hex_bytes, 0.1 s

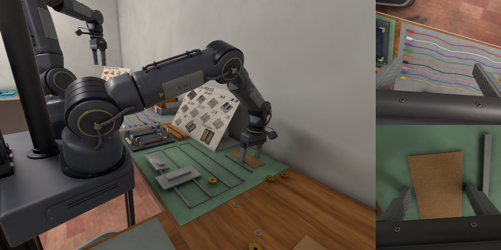R 289 396 680, 0 100 0, -87 0 -50, 84. L -494 43 1059, 0 100 0, -70 0 72, 110. Base. Camera 408, 1 35 94, 100 -4 0

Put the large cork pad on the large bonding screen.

8067FC7FE7FA805801655800800800800800800000800800800
